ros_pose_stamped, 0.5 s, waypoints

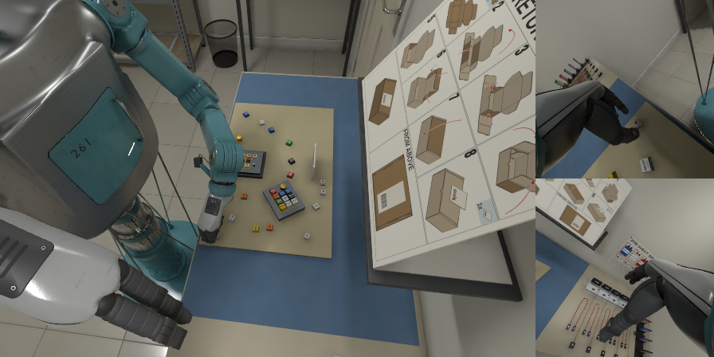R 472 -287 529, 0 0 -100, 100 0 0, 96, tips 15 -12 123, 21 106 124, 4 106 125. L 359 -22 47, 0 0 -100, 1 100 0, 20, tips 15 -22 124, 16 -71 126, 6 -43 74. Base. Camera 628 -307 818, -20 52 -83, 95 32 -3
right_pose: {position: {x: 0.4722, y: -0.2874, z: 0.5292}, orientation: {x: -0.707, y: -0.707, z: 0.001, w: 0.000}}
right_gripper: {position: 0.0960}
right_thumb: {thumb_x: 0.0150, thumb_y: -0.0120, thumb_z: 0.1231}
right_index: {index_x: 0.0212, index_y: 0.1056, index_z: 0.1243}
right_middle: {middle_x: 0.0040, middle_y: 0.1063, middle_z: 0.1253}
left_pose: {position: {x: 0.3594, y: -0.0216, z: 0.0473}, orientation: {x: -0.004, y: -1.000, z: 0.001, w: 0.002}}
left_gripper: {position: 0.0204}
left_thumb: {thumb_x: 0.0150, thumb_y: -0.0217, thumb_z: 0.1243}
left_index: {index_x: 0.0155, index_y: -0.0712, index_z: 0.1255}
left_middle: {middle_x: 0.0059, middle_y: -0.0432, middle_z: 0.0745}
base: {forward: 0.0000, left: 0.0000, turn_left: 0.000}

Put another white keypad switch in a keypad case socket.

right_pose: {position: {x: 0.4721, y: -0.2873, z: 0.5292}, orientation: {x: -0.707, y: -0.707, z: 0.000, w: 0.001}}
left_pose: {position: {x: 0.3591, y: -0.0226, z: 0.0434}, orientation: {x: -0.007, y: -1.000, z: 0.001, w: -0.001}}
left_gripper: {position: 0.0195}
left_thumb: {thumb_x: 0.0150, thumb_y: -0.0232, thumb_z: 0.1243}
left_index: {index_x: 0.0150, index_y: -0.0697, index_z: 0.1255}
left_middle: {middle_x: 0.0063, middle_y: -0.0432, middle_z: 0.0742}
